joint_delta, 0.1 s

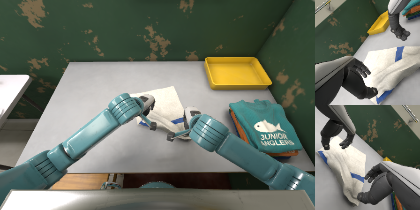R joints 22 27 -54 133 -5 -102 62, 367 -116 94, 1 0 -100, 99 -11 1, 42, tips 15 18 124, 21 75 125, 4 75 125. L joints 28 18 -50 115 6 -82 35, 436 41 79, 4 1 -100, -94 35 -4, 42, tips 15 -18 125, 21 -75 126, 4 -75 125. Torso joints 330. Base. Head 0 56. Camera 131 0 594, 56 0 -83, 0 -100 0

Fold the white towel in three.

R515497508485514513487500t500500500i500500500m500500500 L500498509500491495512500t500500500i500500500m500500500 B500500500 E500500
